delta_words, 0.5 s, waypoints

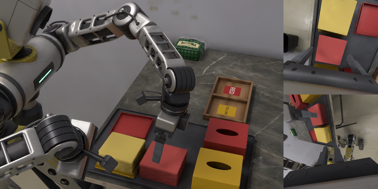R -108 585 646, 17 79 59, -22 62 -75, 20. L 65 662 789, -14 99 5, 36 1 93, 110. Base. Camera 756, 0 54 84, 100 -1 0

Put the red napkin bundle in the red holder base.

R right 0 tipaway 0 L right 2 down 55 near 1 tipaway 1 cw 1
